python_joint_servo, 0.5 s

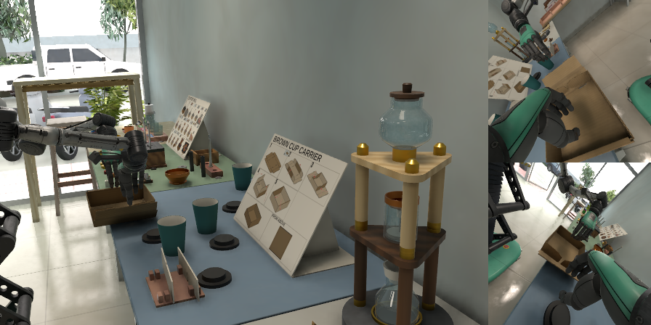R joints 85 66 -96 84 137 -66 -90, 472 -262 132, 0 18 -98, -2 98 18, 37, tips 15 22 125, 21 73 126, 4 74 125, -12 74 122, -28 76 109. L joints 41 27 -42 99 66 -79 -39, 452 28 99, 0 2 -100, -10 99 2, 34, tips 15 -22 124, 21 -72 125, 4 -71 125, -12 -72 122, -27 -74 110. Torso joints 267. Base. Camera 337 -1595 557, 34 91 -25, 93 -36 -4
right.servo_j([1.488, 1.147, -1.675, 1.474, 2.388, -1.155, -1.570])
right.gripper.move(0.037)
right.move_thumb(0.015, 0.022, 0.125)
right.move_index(0.021, 0.073, 0.126)
right.move_middle(0.004, 0.074, 0.125)
right.move_ring(-0.012, 0.074, 0.122)
right.move_little(-0.028, 0.076, 0.109)
left.servo_j([0.709, 0.467, -0.724, 1.732, 1.158, -1.387, -0.685])
left.gripper.move(0.034)
left.move_thumb(0.015, -0.022, 0.124)
left.move_index(0.021, -0.072, 0.125)
left.move_middle(0.004, -0.071, 0.125)
left.move_ring(-0.012, -0.072, 0.122)
left.move_little(-0.027, -0.074, 0.110)
torso.move(0.267)
base.move(0.000, 0.000, 0.000)

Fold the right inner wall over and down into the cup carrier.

right.gripper.move(0.047)
right.move_thumb(0.015, 0.034, 0.125)
right.move_index(0.021, 0.096, 0.126)
right.move_middle(0.004, 0.095, 0.126)
right.move_ring(-0.012, 0.096, 0.122)
right.move_little(-0.026, 0.089, 0.108)
left.move_thumb(0.015, -0.023, 0.124)
left.move_middle(0.005, -0.071, 0.126)
